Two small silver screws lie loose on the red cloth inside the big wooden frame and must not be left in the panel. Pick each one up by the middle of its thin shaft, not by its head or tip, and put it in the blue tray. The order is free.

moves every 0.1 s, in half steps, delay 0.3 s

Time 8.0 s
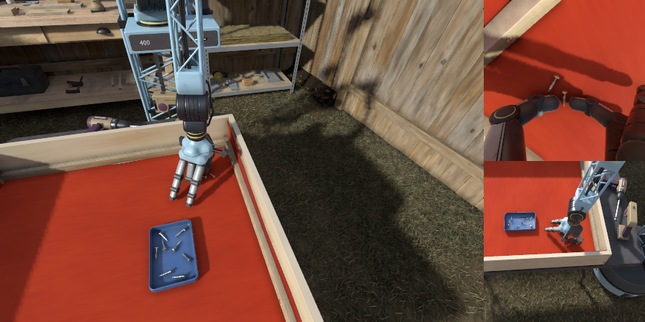C544 R470654388499600497462496408013t500481658i530625657m500517660r470625657e467474422

Rm500495500
Rt500504500m500495500
R499502498t500504500m500495500
Rt500504500m500495500
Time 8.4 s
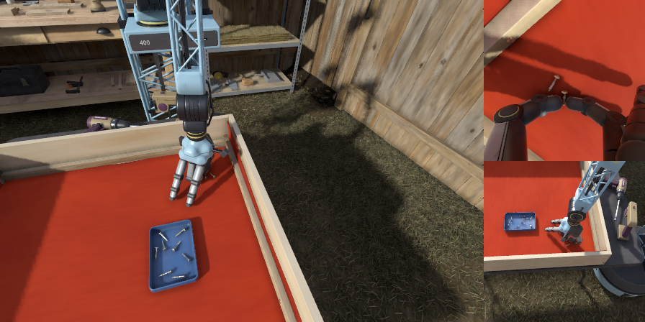C544 R470654388499600497462496408002t500486658i530625657m500511660r470625657e467474422

R500502500t500505500m500495500
Rt500501499i500499501m500498499r500499501
Rt500503498i500496503m500494497r500496503
Rt500504497i500493506m500493496r500493506
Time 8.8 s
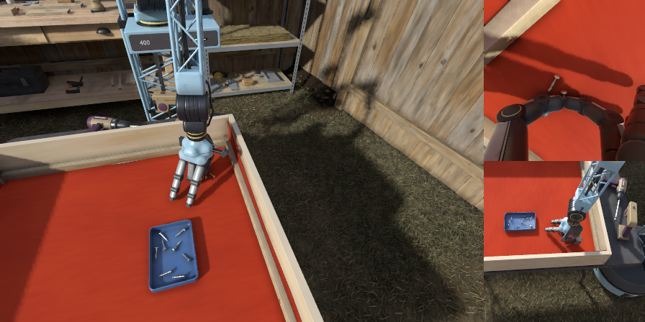C544 R470654388499600497462496408000t500488658i530625657m500507661r470625657e467474422

Rt500504498i500493506r500493506
Ri500492506r500492506
R500498500i500492506m500494497r500492506
R500492500i500492506r500492506
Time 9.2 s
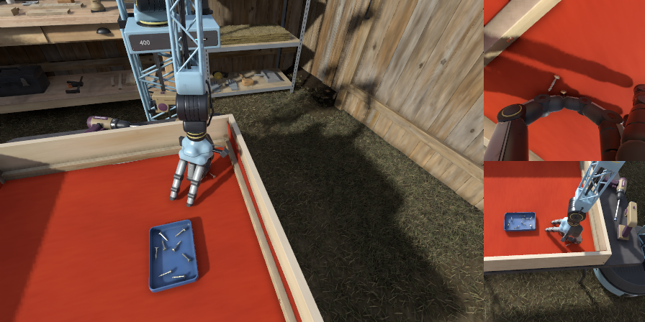C544 R470654388499600497462496408000t500489658i530620661m500507661r470620661e467474422

R500486500i500492505r500492505
R500482500e511488514
R500478500
R500474500i500495503r500495503
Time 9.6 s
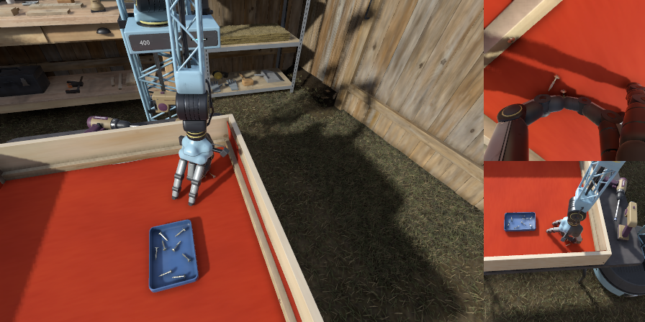C544 R470652388499600496462496408000t500489658i530611668m500506661r470611668e467472423

R497476499501500502500i500494503r500494503
hold
R503496501
hold
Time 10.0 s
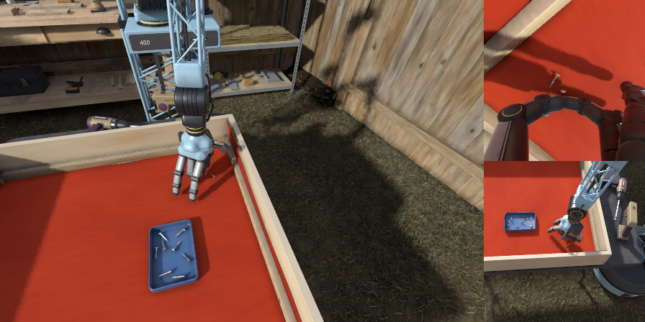C544 R470647387499600496462496408000t500489658i530605671m500506661r470605672e468468427

hold
R496492486496504498500
R493482469491510493500
R488474449488514491500
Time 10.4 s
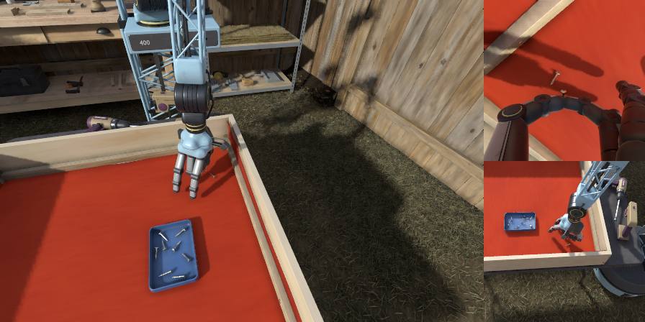C544 R470646388498600497462497408000t500489658i530600673m500506661r470600673e469468427

R487474431484518489500
R486478418482522485500
R483480410479524485500
R480482405478526483500
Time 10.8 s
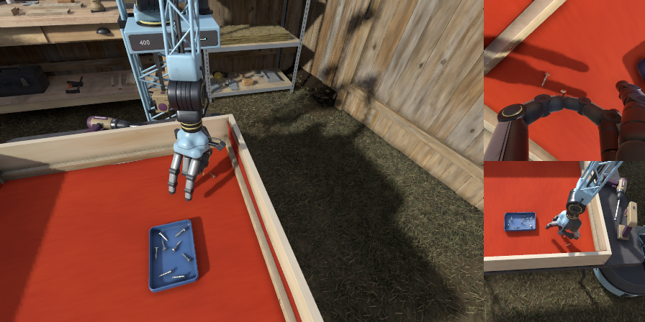C544 R469642379502599490454492411000t500489658i530600673m500506661r470600673e460465425

R482488404478526483500
R481492402476526484500
R482496404476524484500
R485500404476524484500
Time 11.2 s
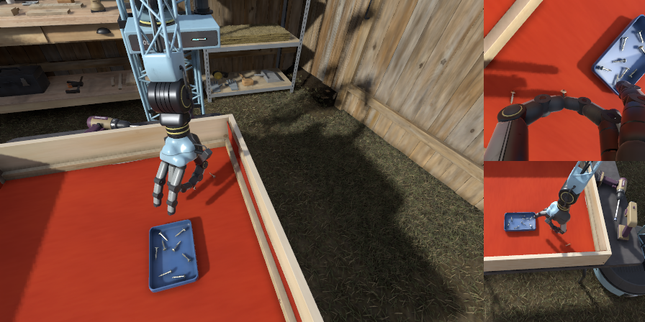C544 R465638359510596474438486423000t500489658i530600673m500506661r470600673e443466419

R482504404478524483500
R484510407478524483500
R484514412477524486500
R488518426480520486500
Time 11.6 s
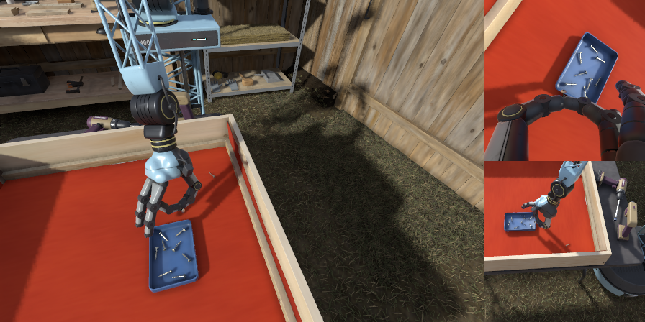C544 R461637337513589457423482439000t500489658i530600673m500506661r470600673e425473411

R491522442484516489500
R491520458488512491500
R496518474491508493500
R500512488493504497500
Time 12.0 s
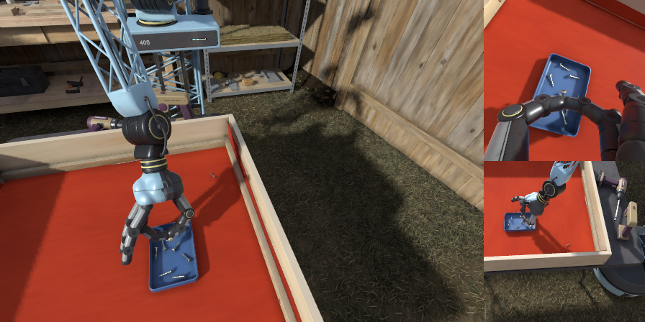C544 R458640319514581443412483455000t500489658i530600673m500506661r470600673e413485404

hold
hold
hold
hold
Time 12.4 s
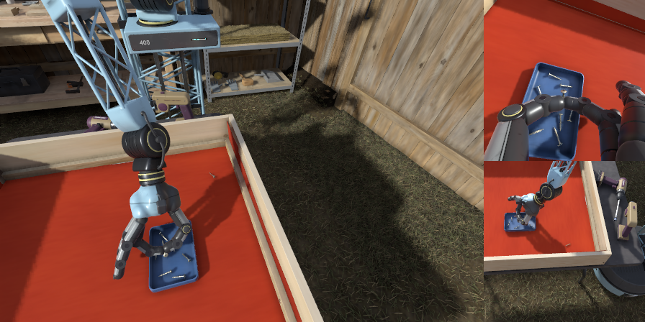C544 R457643314513577438410483461000t500489658i530600673m500506661r470600673e409491402

R502512499
R503522498
R504524495
R502518496
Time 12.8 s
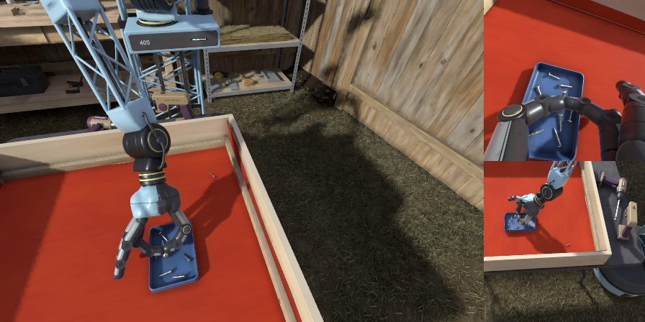C544 R457644314513577438410483461000t500489658i530600673m500506661r470600673e409492402

R502514499502500499500
R502510499t500502499m500496498
Rt500501499m500499499
Rt500499500m500501500
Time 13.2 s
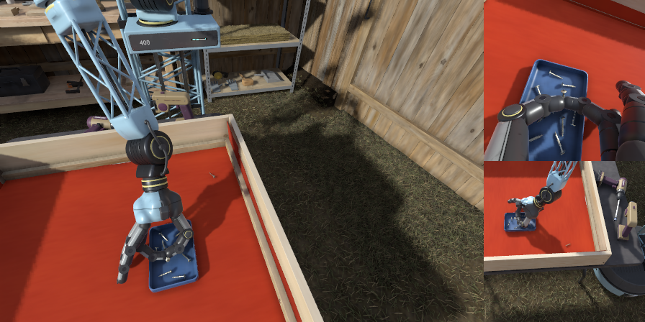C544 R457649314513577438410484460000t500489658i530600673m500506661r470600673e409496400

hold
Rt500498500m500501500
Rm500502500
Rt500496500i500503498m500504500r500503498
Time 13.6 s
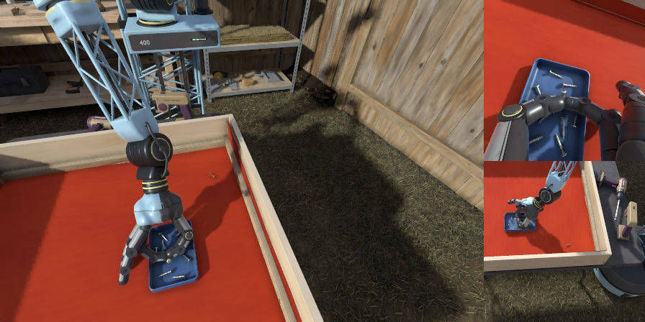C544 R458649314513577438410484460000t500489658i530600673m500506660r470600673e409496400

Rt500494500i500513492m500508500r500513492
Rt500491500i500518489m500510500r500518489
Rt500494500i500517489r500517489
Rt500497500i500511492r500511491
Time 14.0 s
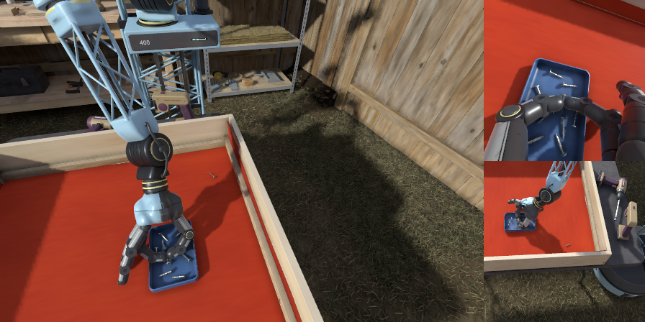C544 R458649313513577438410484460002t500485658i530604671m500511660r470604671e409496400

Ri500506495r500506494
Ri500504496r500504496
hold
Rr500502499
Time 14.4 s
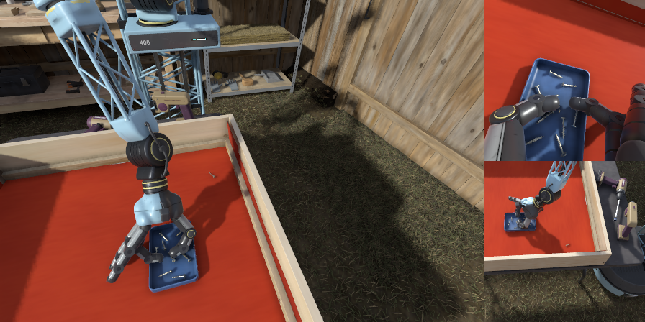C544 R458649313513577438410484460015t500480658i530622660m500518661r470621660e409496400

hold
hold
R500488500
R500474504
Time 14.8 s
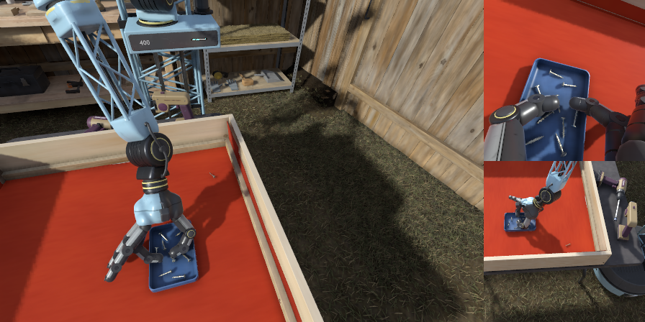C544 R458649313513577438410484460016t500480658i530624657m500518661r470625657e409496400

R506470522507498503500
R513474546513496506500
R521474569517494509500
R525478588521494508500
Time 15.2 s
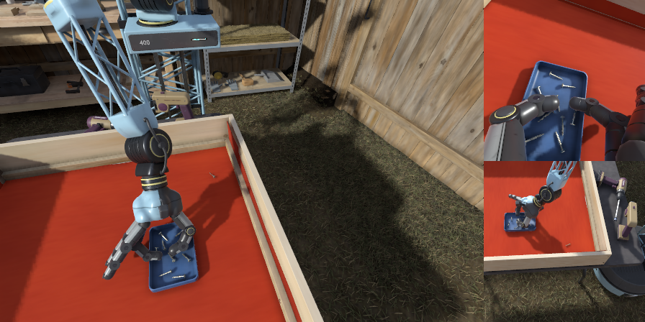C544 R458645316513579440410484460016t500480658i530624657m500518661r470625657e411491402

R526482594524494509500
R526488594524492509500
R524492591522492510500
R523496584522494510500
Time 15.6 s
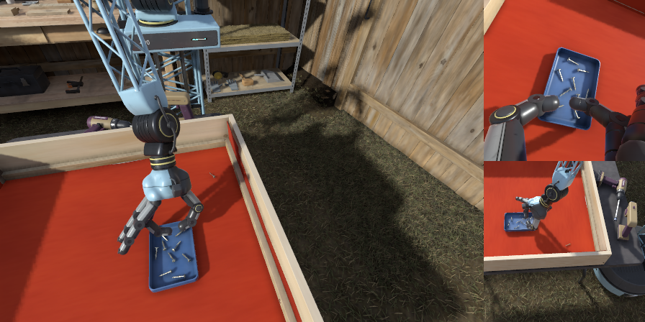C544 R463641333511587452413485453016t500480658i530624657m500518661r470625657e426477409

R523500582522494510500
R522500580520494509500
R522504583520494509500
R525508588522494510500
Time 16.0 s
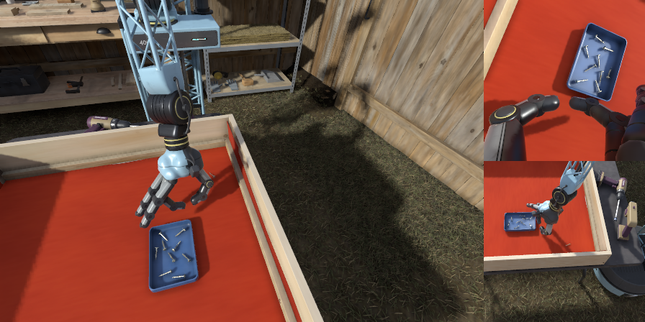C544 R469640352508594466416488447016t500480658i530624657m500518661r470625657e446469417

R527512591523492512500
R526516590523492512500
R523522584522494510500
R520526572520494509500
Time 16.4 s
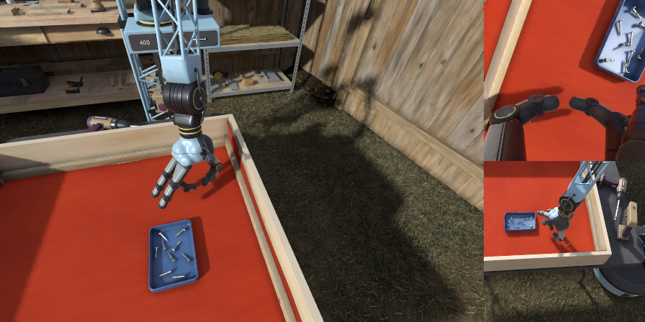C544 R474641371504598480420491441016t500480658i530624657m500518661r470625657e467466427

R514526555516494507500
R510522536510496505500
R506518522508498505500
hold
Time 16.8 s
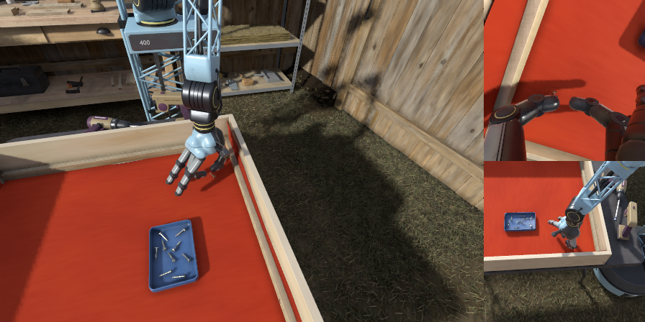C544 R478646387499600494423495436016t500480658i530624657m500518661r470625657e481470434

R499502503
hold
hold
R500504500
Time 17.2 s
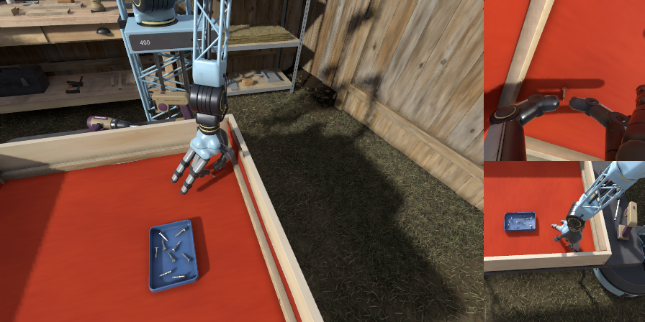C544 R479649390497600497424496436016t500480658i530624657m500518661r470625657e486473435

R498514501502500499500
R497520502
R496520500
R498516501
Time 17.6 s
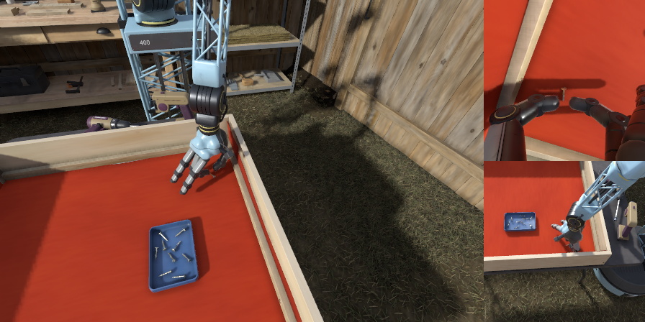C544 R479650390497600498424496436016t500480658i530624657m500518661r470625657e485474434

R500512500
R500508500
R500506500
R500504500t500502500m500497499
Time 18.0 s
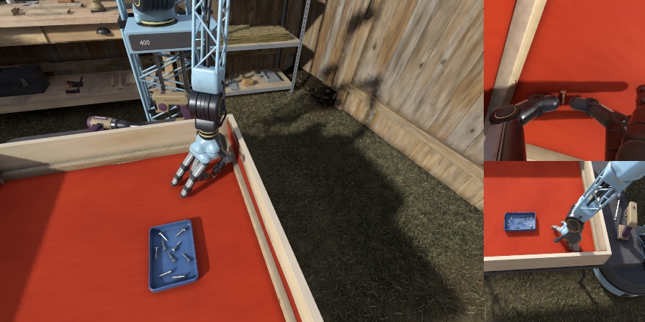C544 R479654390497600498424497436015t500480658i530624657m500518661r470625657e484476431

Rt500504500m500495500
Rm500495500
R497502499t500504500m500495500
Rt500503501m500495500
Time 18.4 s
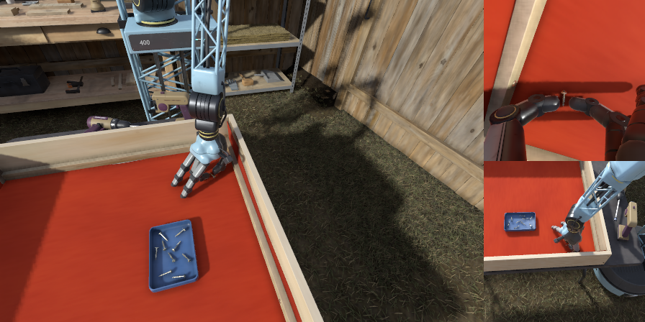C544 R479654390497600498424497436012t500481657i530624657m500516660r470625657e484476431

Rt500503501m500495500
Rt500504500m500495500
Rt500504500m500495500
Rt500504500m500495500
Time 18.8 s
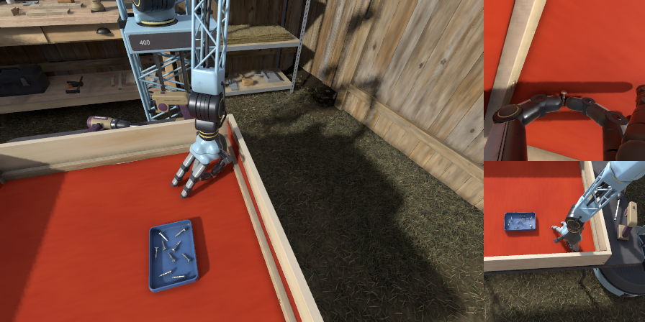C544 R479654390497600498424497436003t500485658i530624657m500511660r470625657e484476431

Rt500504500m500495500
Rt500499500m500499500
Rt500501499i500498502m500496498r500498501
Rt500503499i500494505m500494497r500494505
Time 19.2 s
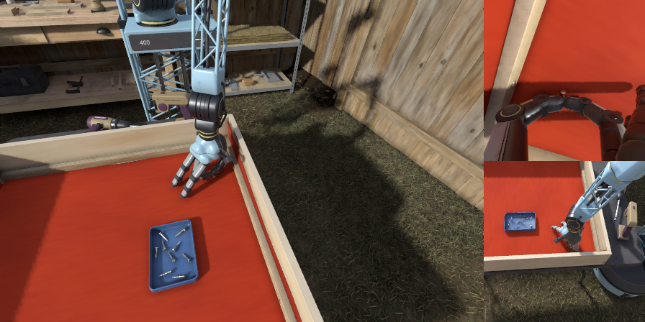C544 R479654390497600498424497436000t500488658i530624657m500507660r470625657e484476431

Rt500503499i500493506r500493506
Ri500492506r500492506
Ri500492506r500492506
Ri500492506r500492506
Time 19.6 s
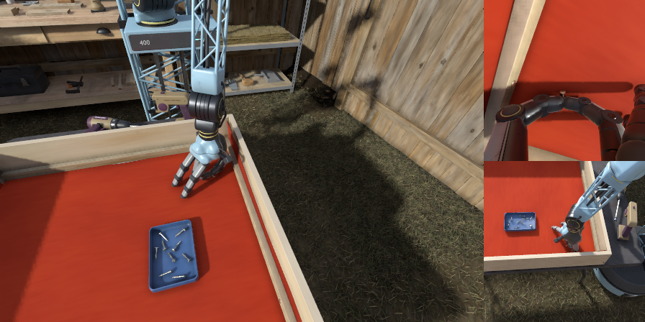C544 R479654390497600498424497436000t500488658i530620661m500506660r470620661e484476431

Ri500492505r500492505
Ri500492505r500492505
R500498500i500492505r500492505
R501494502i500492505r500492505
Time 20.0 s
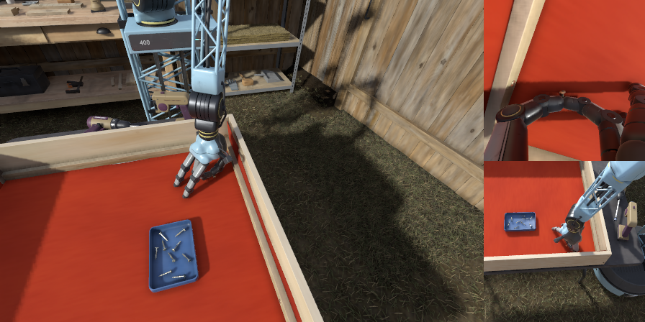C544 R478654390497600497423496436000t500488658i530615665m500506660r470614666e485476431

R502490503i500492505r500492505
R502484503i500493504r500492505
R500480500i500494504r500493504
R499474498i500495503
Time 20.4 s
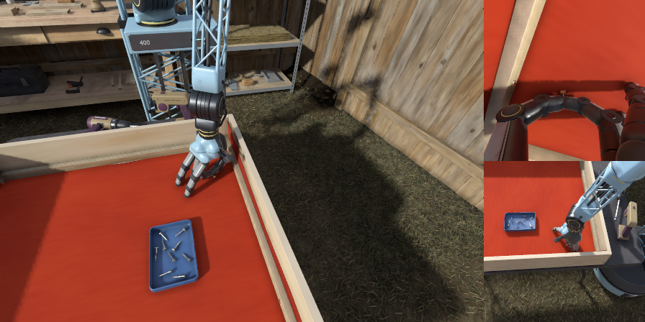C544 R479652390497600498424496436000t500488658i530607669m500505660r470607670e485475432

R499474498
R500484500
hold
hold
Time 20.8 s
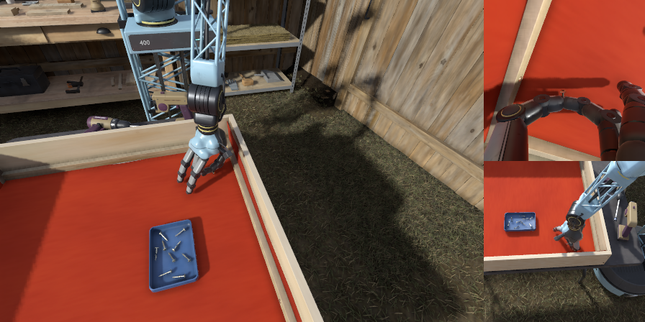C544 R478647390497600498424497436000t500488658i530601673m500505660r470600674e484471435

R496490486496502498500
R490480468491504496500
R481476446485508495500
R477476427481512495500
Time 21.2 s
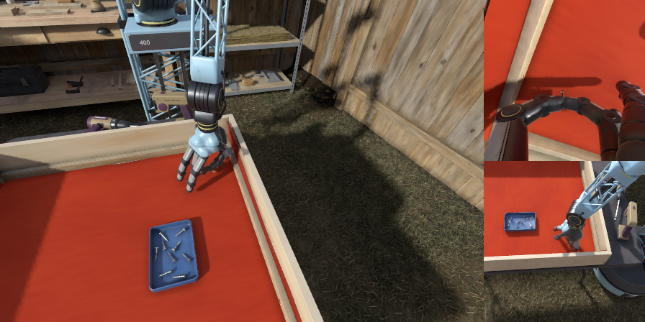C544 R478646389498600497423496436000t500488658i530600673m500505660r470600674e483470435

R473476412478512495500
R471478405477512493500
R469484402474514492500
R468488400474516492500
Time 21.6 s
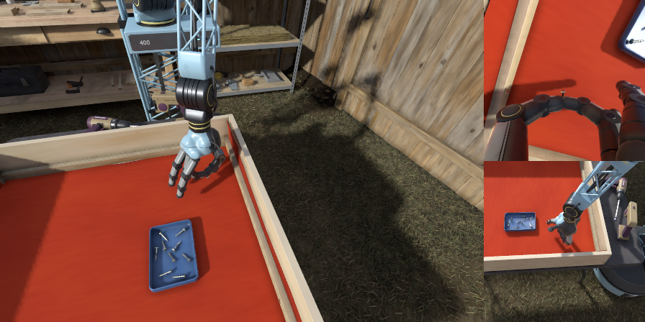C544 R474640373501599484418491443000t500488658i530600673m500505660r470600674e474467432

R469492402474514492500
R471496401474514492500
R470500399473514490500e392528444
R473504400473514490500e393538445
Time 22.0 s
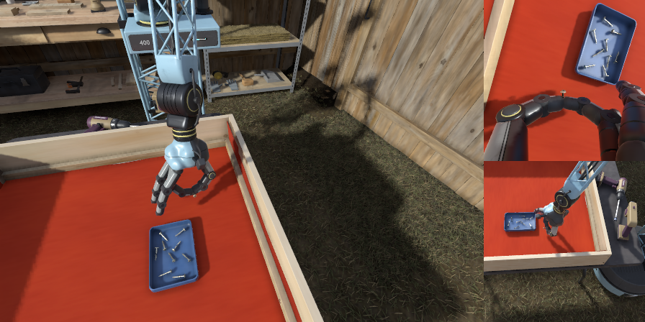C544 R467638352503594466412486454000t500488658i530600673m500505660r470600674e457467422

R472510403474514492500
R472514407476514491500
R479518422479510492500
R480522440483508494500
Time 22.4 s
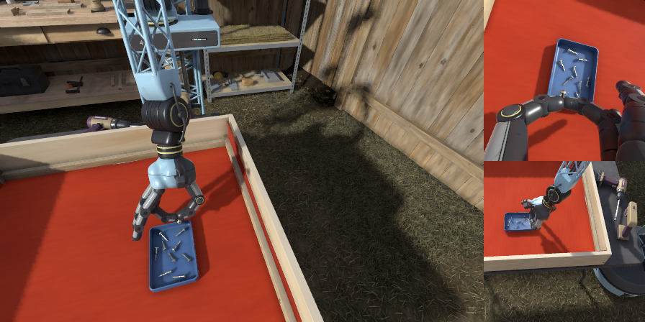C544 R460638329503586449407483467000t500488658i530600673m500505660r470600674e439475412

R487522459485506495500
R493518474488504496500
R497512488
R500504496497502499500
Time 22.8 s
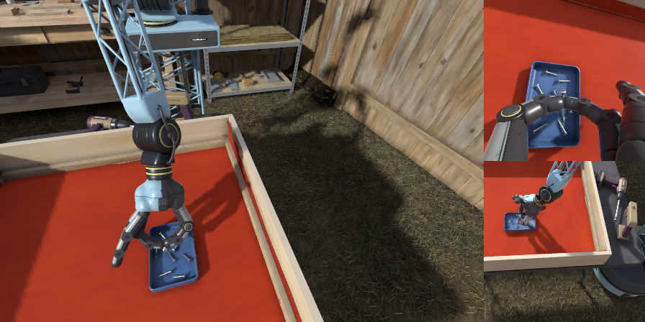C544 R456642315502579439405484475000t500488658i530600673m500505660r470600674e427485405

hold
hold
R502514496
R505526492
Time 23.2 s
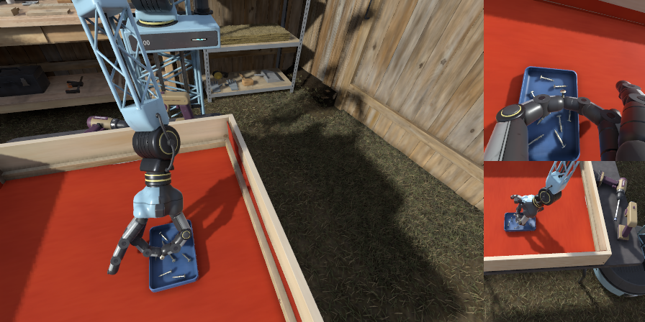C544 R455643313502577436404484477000t500488658i530600673m500505660r470600674e425488403

R504526495
R502516496m500496498
R501506497t500501499m500499499
Rt500499500m500501500
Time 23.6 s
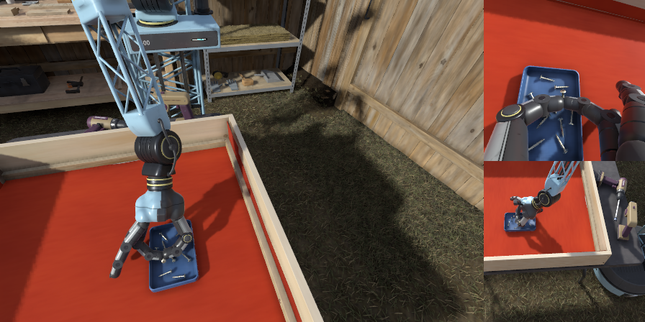C544 R456648312502577437404484477000t500488658i530600673m500505660r470600674e426492402

hold
R501500502t500498500m500501500
Rt500498500m500502500
Rt500496500i500508496m500506500r500508495
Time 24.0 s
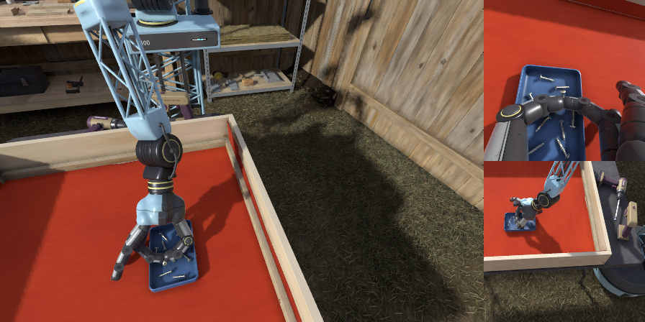C544 R456648312502577436404484477000t500487658i530600673m500506660r470600674e426493401

Rt500493500i500515491m500509500r500515490
Rt500492500i500516489m500510500r500518488
Rt500495500i500514489r500515489
Rt500498500i500510492r500510492
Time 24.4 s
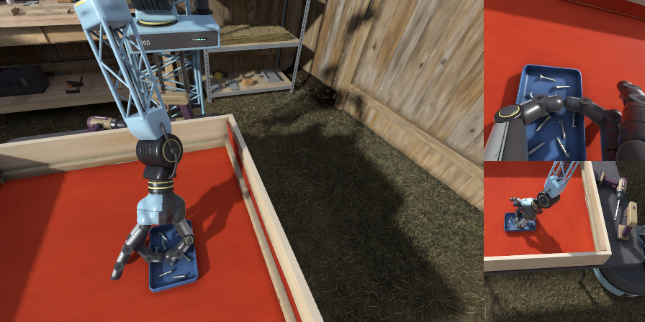C544 R456649312502577436404484477004t500484658i530608670m500511660r470607670e426493401

Ri500507495r500506495
Rt500501500i500504497
Rr500502499
hold
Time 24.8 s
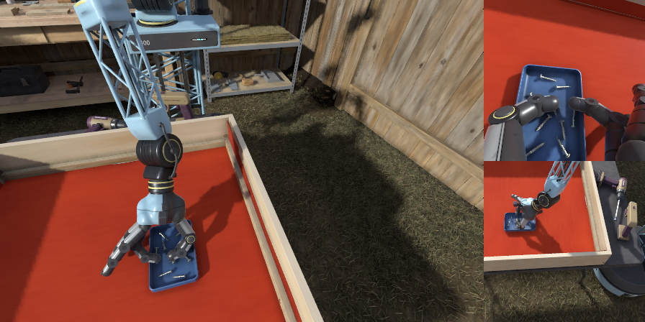C544 R456649312502577436404484477016t500479658i530623658m500518660r470622658e426493401

Ri500503497
hold
R500498500
R500486500
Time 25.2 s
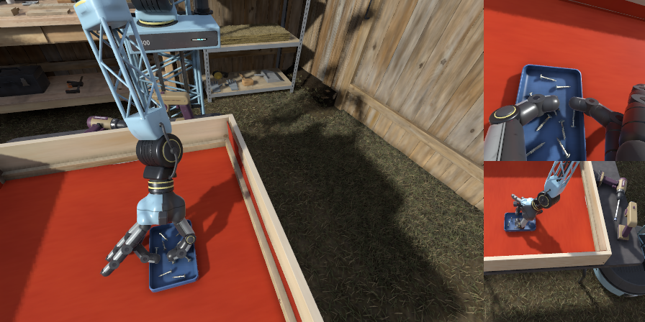C544 R456649312502577436404484477015t500480658i530621660m500518660r470625657e426493401

R498470501
R498440508
R500414519t500498500m500502500
R498402532t500495500m500505500e503410547
R497408542t500492500m500508500e500412551
